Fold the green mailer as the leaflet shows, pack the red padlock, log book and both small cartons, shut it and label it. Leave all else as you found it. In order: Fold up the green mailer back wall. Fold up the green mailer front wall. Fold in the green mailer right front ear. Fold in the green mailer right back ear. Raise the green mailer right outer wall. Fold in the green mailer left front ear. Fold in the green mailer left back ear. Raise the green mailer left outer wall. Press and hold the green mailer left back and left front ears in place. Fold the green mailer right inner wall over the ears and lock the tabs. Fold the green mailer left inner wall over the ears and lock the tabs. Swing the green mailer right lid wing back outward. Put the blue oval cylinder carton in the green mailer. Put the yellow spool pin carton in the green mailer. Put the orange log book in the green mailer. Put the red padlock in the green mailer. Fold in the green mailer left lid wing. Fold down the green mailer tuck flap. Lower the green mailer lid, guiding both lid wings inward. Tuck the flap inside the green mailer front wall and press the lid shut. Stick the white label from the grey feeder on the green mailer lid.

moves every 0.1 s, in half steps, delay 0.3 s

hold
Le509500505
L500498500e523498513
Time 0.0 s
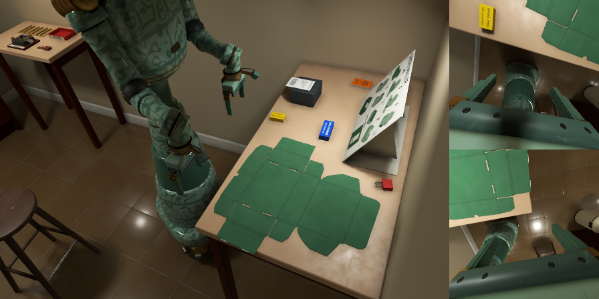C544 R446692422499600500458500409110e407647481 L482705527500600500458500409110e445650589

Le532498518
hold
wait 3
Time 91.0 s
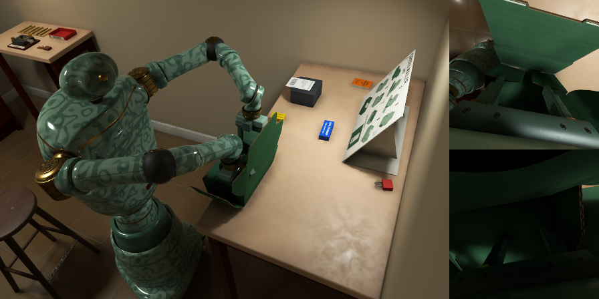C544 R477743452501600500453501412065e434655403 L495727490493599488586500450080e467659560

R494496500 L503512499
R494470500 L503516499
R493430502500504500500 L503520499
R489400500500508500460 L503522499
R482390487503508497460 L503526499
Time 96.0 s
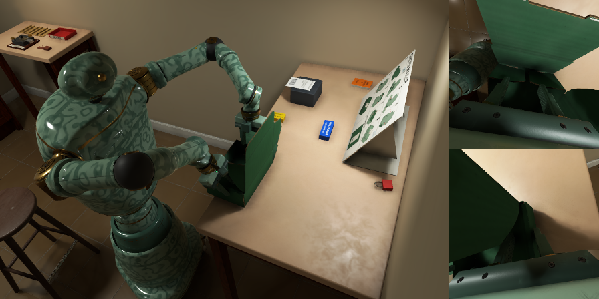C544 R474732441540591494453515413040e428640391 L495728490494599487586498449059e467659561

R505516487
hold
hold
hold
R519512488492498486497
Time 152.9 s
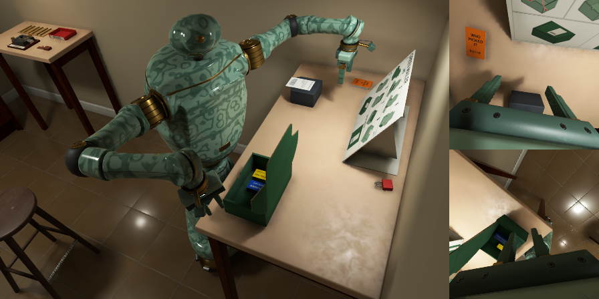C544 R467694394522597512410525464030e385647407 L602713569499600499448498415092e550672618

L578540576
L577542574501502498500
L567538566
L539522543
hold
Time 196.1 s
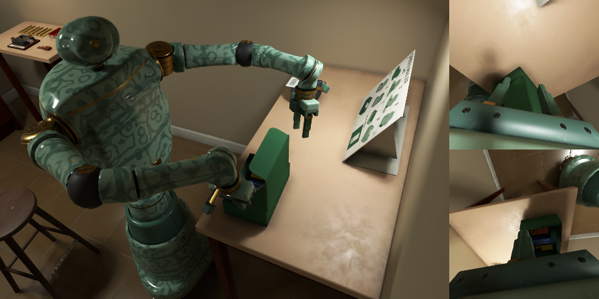C544 R486698397518597514411510545000e406631370 L538700470488597478533483407056e497655537

R512510513500498500500 L483504489
R522518526500494500500 L468506484500498500500
R518514522 L458506482500496500500
R507506511 L456504481500496500500
R496504516 L458502480
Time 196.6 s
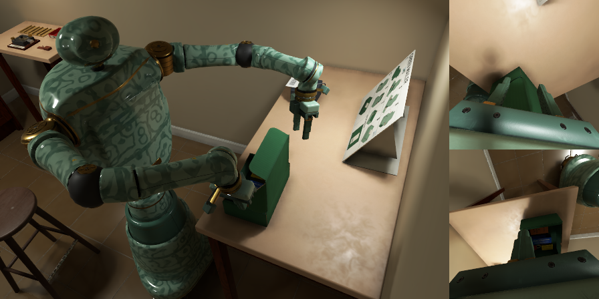C544 R487699399518597514411510544000e409633372 L536700468489597478533483407056e497656537

R491506529 L462500481
R491504541 L468500482500500500500
R491504548 L475500480
R492504548 L476498478
R495506547 L475498480
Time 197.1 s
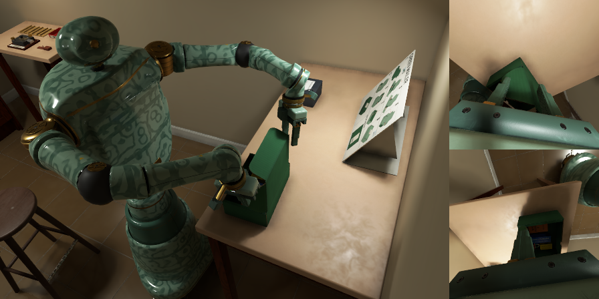C544 R488702404518597515410510543000e411634374 L526701464490597478535483408056e497656539

R499506547 L472500483
R501508543 L471502487
R490516533 L465508497500500500497
R475526521 L461514507500500500496
R467534513 L461520513
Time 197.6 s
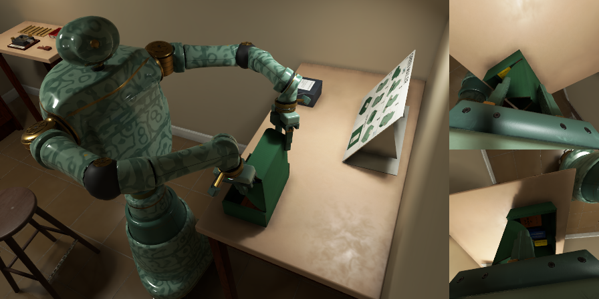C544 R487703417518597514410510543000e414634378 L519702459490597479535483408057e497656537

R470536512 L463524514499500502503
R474538512 L466530515499500502500
R479538511 L472530513
R487526506 L482522508
L492510503
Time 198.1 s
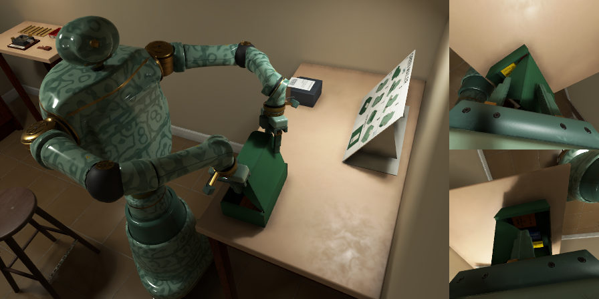C544 R482710422518597515410510543000e413636376 L511705461490597478535483408057e496658542

hold
L497504501
R499498502
hold
L495504496
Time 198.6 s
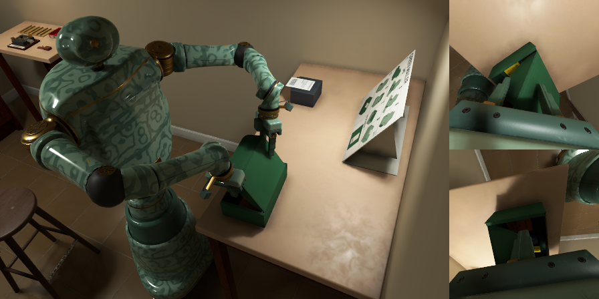C544 R479715423518597515410510543000e413639375 L507709463490597477535482408057e495660545

R497498501 L492504493
R491502496 L482504497
R482506491500498500500 L472508506
R480520490 L469516514500498500500
R481528493 L472524517500500500504
R479518483 L480520520499506502500
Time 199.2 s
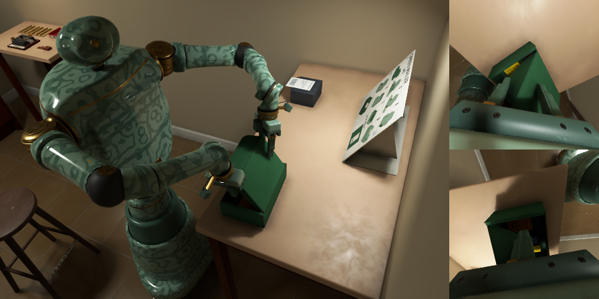C544 R479716423518597515410510543000e412639375 L506710462490597478536483408057e495660545

R478492473 L490514520499512504523
R488452474498500499500 L502508511492528505500
R501418485497500497500 L511508504485544507500
R510402495 L517506500478552507500
R515402501494502498540 L516506497479550505500
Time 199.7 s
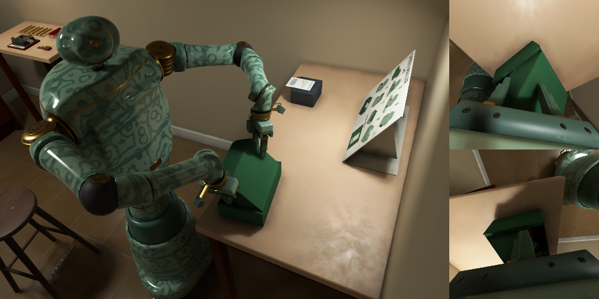C544 R473718418518597515410510542000e407638370 L501714466488596476531481407056e492662551

R518412520491502495540 L510504497487532501500
R519428546486502492540 L503502499494514500500
R520456572484502498519
R525484586483502504500 L497500501500500500500
R532512591485500518500
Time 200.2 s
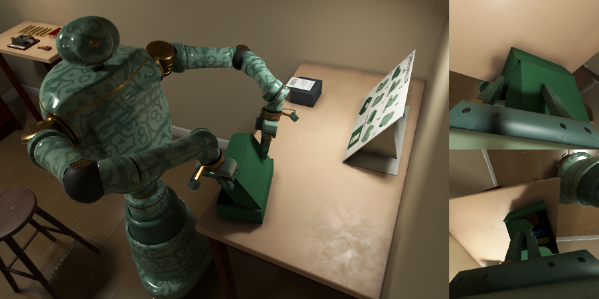C544 R477695419522597509411516542040e408624374 L504715466473591469497467405080e492666550

R533528583489500528500 L499500497
R522524560497502520500
R516516538500502504500
R501500496501500498500 L497500497500500500500
hold
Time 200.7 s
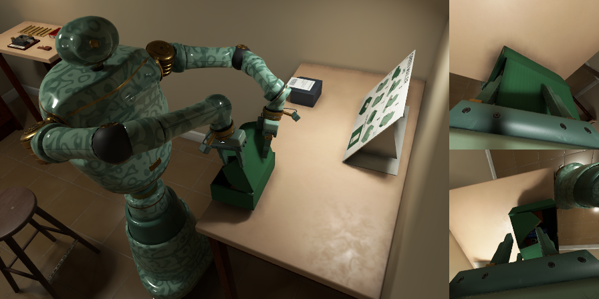C544 R482693437507600496409508540048e422622397 L506716469474592471496469405084e491665551

L499500497501498496500
hold
L497498497
hold
R500498496 L501496503
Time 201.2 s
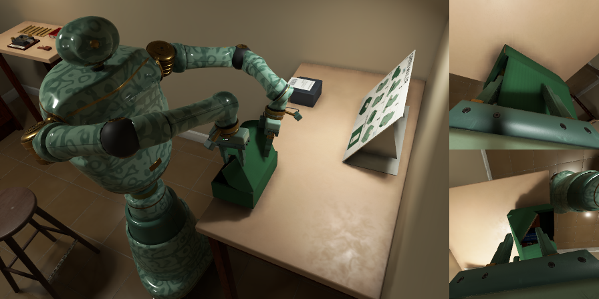C544 R481693437505600496408507539047e422621396 L506716469473592471495469405081e492665551

R493488480 L512492519
R481478465501500498540 L524488537501498498476
R470476461501494498540 L531486544501496498500
R459486467502484494540 L535480537503490499500
R441502486504466489524 L545468521508478497500
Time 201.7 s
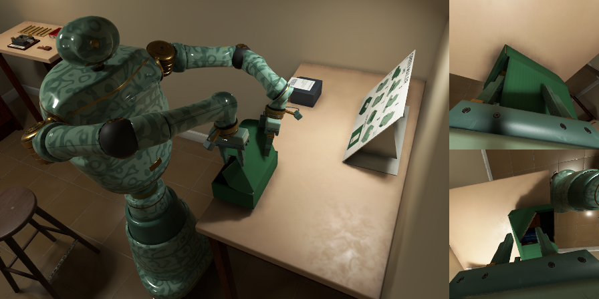C544 R480691434507600496408508539051e419619393 L508715472473592471496469405080e491664554

R428516503506452483500 L550456508512470496500
R420524513505444481500 L551452500515466495500
R425528519504442482500 L552452498513464494500
R437532530499442485500 L551454500513464494500
R453540540494444487500 L544460502512470496500
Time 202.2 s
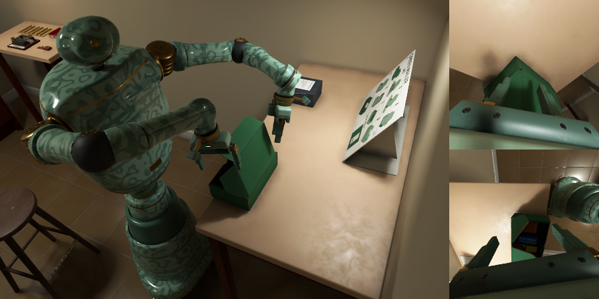C544 R469690430515599501403515518110e410617380 L518709478479594472508473404056e491660555

R473550550490444488500 L525476501508484497500
R486556559487444489500
R495558564483444489500
R501560566481444488500
R507566567481444488500
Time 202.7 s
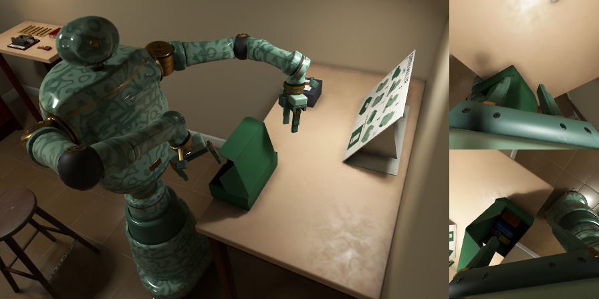C544 R455700438527596509410528468110e407620374 L530698478489597478533483407056e495654549

R511568562483450489500
R517564551486460492500
R521560540489470494500
R524558533491478495500
R527558530493482495500
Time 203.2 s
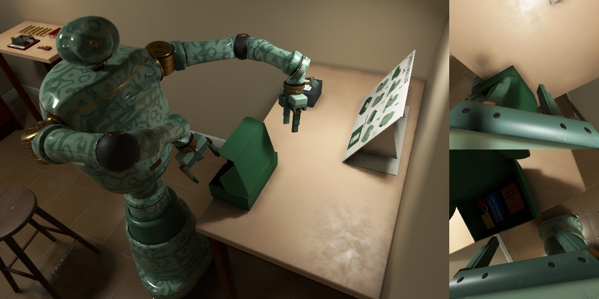C544 R456718457532594508443526422110e423628394 L530699478490597478532483407056e495654549

R530558528493482495500e517552534
R526548523494484498500e511556521
R513526511e504536506
R504508501
R501498498501500498500
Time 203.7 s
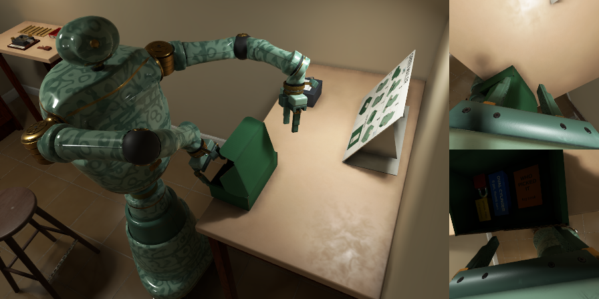C544 R463734465534594508461522411110e429641405 L530698478490597478532482407056e494654549

hold
hold
R506498502500508500500
R511498500499512502500e501514503
R519498490499510502500e497522490
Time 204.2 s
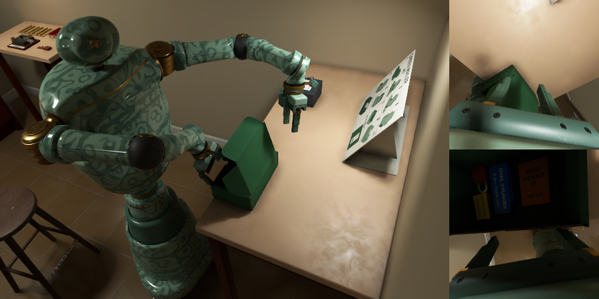C544 R464736466534594508463521410110e429642405 L530698478490597478532482407056e495654549

R523500479e494516481
R526500471e494506481
R524500471e494502481
R525498473499498497500
R523498474
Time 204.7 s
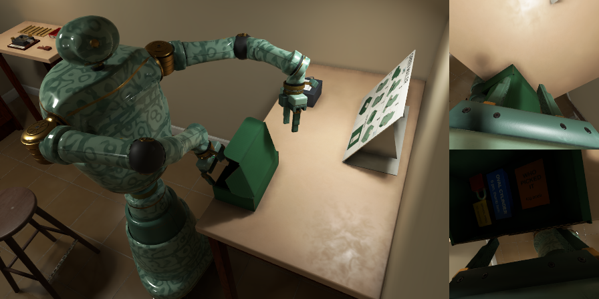C544 R468736463533594505457520412110e428645402 L530698478490597478532482407056e494654549

R523498474500500500500
R523500472
R523500474500500500500
R520500475
R513498483
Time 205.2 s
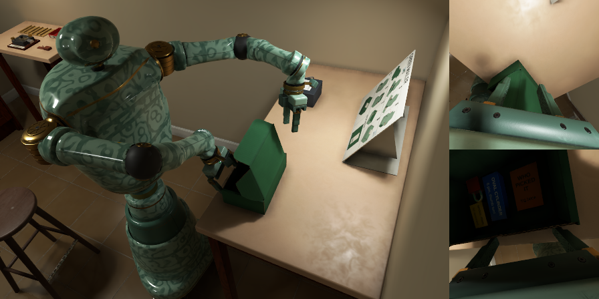C544 R473736457534594506458521412110e427645399 L530698478490597478532482407056e495654549

R502496494
R481480504
R462460505502500501500
R456436492506500500500
R459420478510498502500
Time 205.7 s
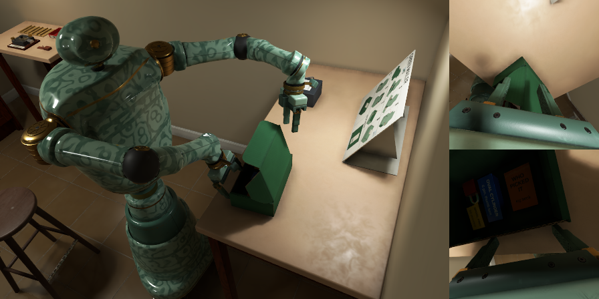C544 R477735452534594506458520412110e426644396 L530699478490597478532483407056e495654549

R465408468512498502500
R469406463514498503500
R478406457516498504500
R485408449518498504500
R499414440521500506500
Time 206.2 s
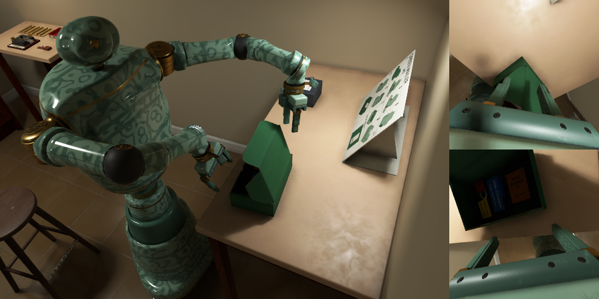C544 R468719449533594512458526413110e419633386 L530699478490597478532482407056e495654549

R513422432523500507500
R528428427525502507500
R534438427523504507500
R544462440521504506500
R554486452519504507500
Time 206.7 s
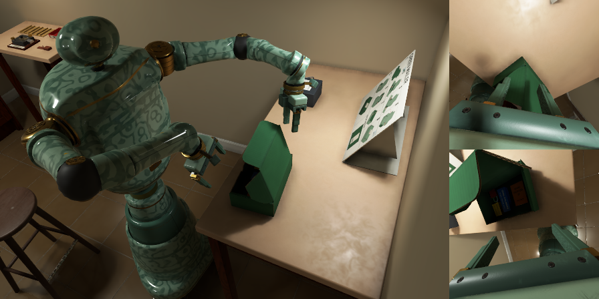C544 R466696434530591527458539418110e403625368 L530699478490597478532482407056e495654549

R560506465515504506500
R562516472513504505500
R560520476511504504500
R556520476510504502500
R535512486506502500500
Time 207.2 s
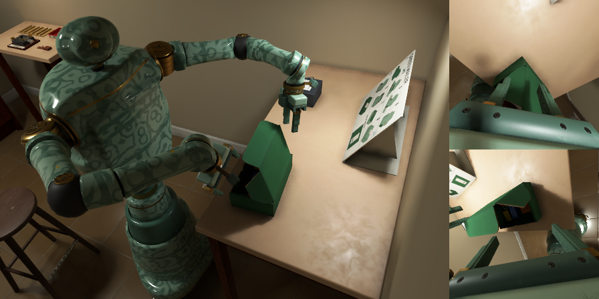C544 R478688419526586543452550428110e399631364 L530699478490597478532482407056e495654549

R513504494
hold
hold
R513504518500496500500 L472512500500490500500
R528510534500490500500 L449524500500482500500
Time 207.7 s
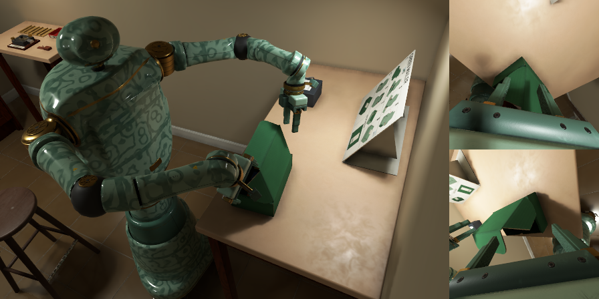C544 R490692415525584549450554433110e406638369 L530699478490597478532483407056e495654549

R534512547500488500500 L458520503500486500500
R534508547498488499500 L482508502
R527504542 L490502488
R521502540 L486502475
R515500540 L483500472
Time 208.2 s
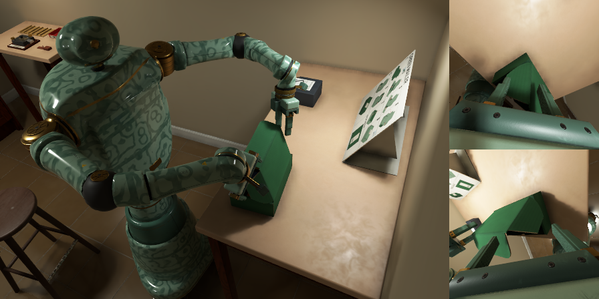C544 R494694420522584550454554430110e412640374 L523702478492597478540482410056e493655554

R513498539 L486498475
R512498537 L489498479
R514500537 L491498479
R511500532 L493498480
R509498527 L493498485
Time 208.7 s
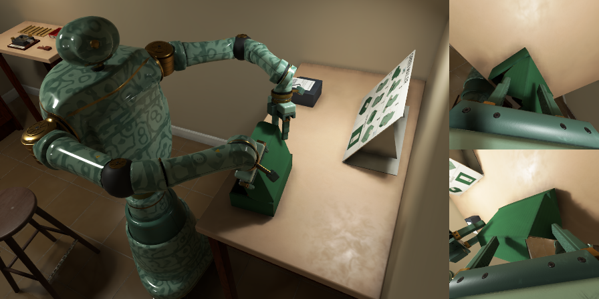C544 R500695431521584550456554428110e419641383 L520702473492597478540483410057e494655551

R505498515 L495498490
R502498507
hold
hold
R499500504 L497500501
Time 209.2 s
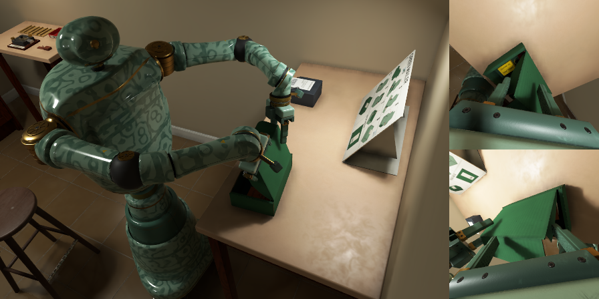C544 R503695438521584550456553428110e422641389 L518702469492597478540483410057e495655548

R496504505 L496500500
R493508506501498498500 L495500502
R492510505 L495500502
R492510505503498499500 L496500500
R492510503503498499500 L494500500
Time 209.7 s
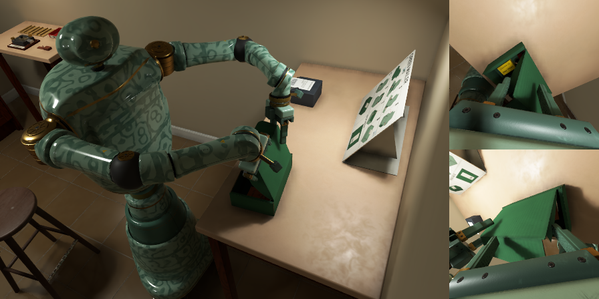C544 R502695438521584550456553428110e422641389 L518702469492597478540483410057e495655548

R492510503501496498500 L494500500
R492508505 L493502502
R491506507501496498500 L493502502
R489508507501496498500 L492504503
R489508507499496497500 L492504503500498500500
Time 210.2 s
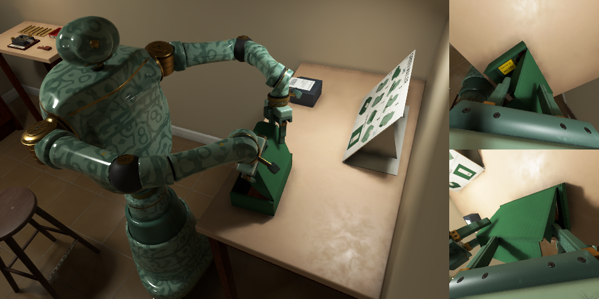C544 R500698439521584550458554427110e421642387 L517703469492597478540483410057e494655549

R489508507499496497500 L492504503
R490508505499496497500 L493504502
R490508505499496497500 L493504502
R490508505499496497500 L493504502
R490508505499496497500 L493504502
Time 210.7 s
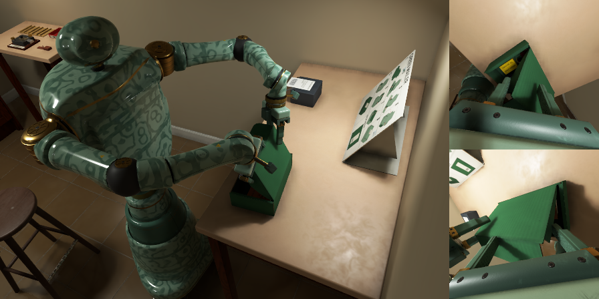C544 R498699440521584550462554425110e420643385 L515704470492597478541483410057e494656550

R490510505500496500500 L492504503
R490510505500496500500 L494504504
R490510505498496499500 L495506502
R490510503499496497500 L495506502
R490510505499496497500 L493506502
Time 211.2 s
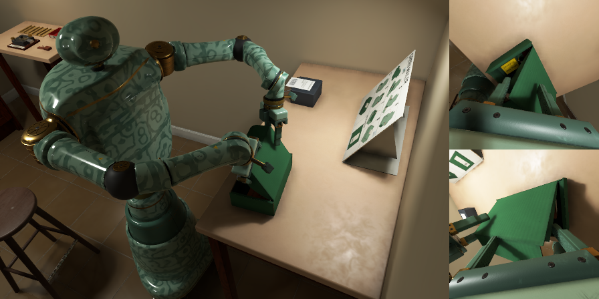C544 R495701441521584551466555424110e419644383 L513706471492597478541483410057e493657551

R490510505498496499500 L493506502
R490510505498496499500 L494506500
R492512505498494499500 L496506500
R492512503498494499500 L496506500
R490512503497496497500 L496506500
